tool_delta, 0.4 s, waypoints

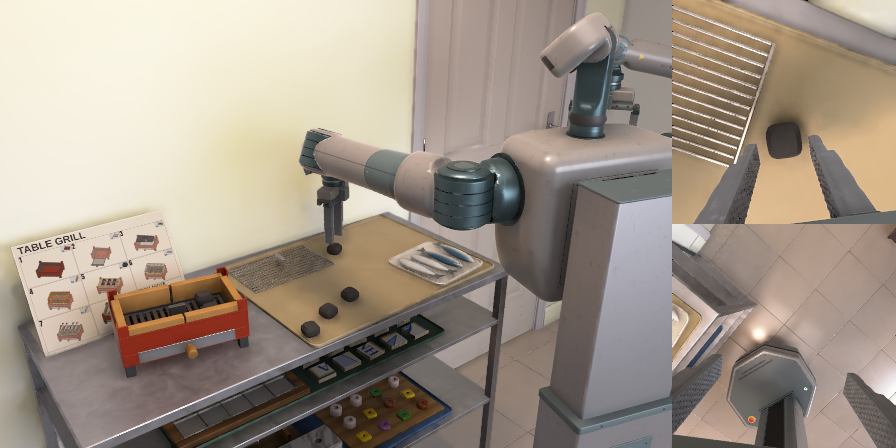R 663 504 1598, 0 100 0, 93 0 -36, 128. L -15 811 1776, 0 100 0, 40 0 92, 52. Base. Camera 873, 0 40 92, 100 1 0

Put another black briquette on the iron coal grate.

R500500500 L500500538 B500500500
